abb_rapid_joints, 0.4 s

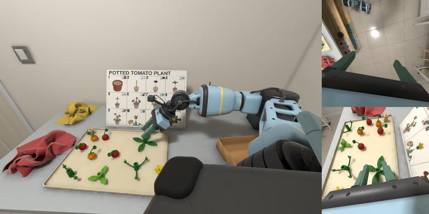R joints 143 102 -119 122 -81 44 -23, 448 -411 73, 56 43 -71, 61 -80 0, 38. L joints 19 138 38 91 139 -104 28, 413 339 411, 0 0 -100, 0 100 0, 110. Torso joints 362. Base. Head -60 32. Camera 175 -78 465, 42 -74 -53, -87 -50 0
T_ROB_R: MoveAbsJ [142.7,102.5,-118.7,122.2,-81.1,44.4,-23.4], vmax, fine, tool0;
T_ROB_R: g_MoveTo 38.1;
T_ROB_L: MoveAbsJ [19.2,138.0,37.8,90.6,138.9,-104.0,28.4], vmax, fine, tool0;
T_ROB_L: g_MoveTo 110.0;
Set_torso [361.5];
Set_base [0.0,0.0,0.0];
Set_head [-60.1,31.9];

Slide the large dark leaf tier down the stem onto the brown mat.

T_ROB_R: MoveAbsJ [142.0,102.2,-119.4,121.9,-81.5,43.0,-23.8], vmax, fine, tool0;
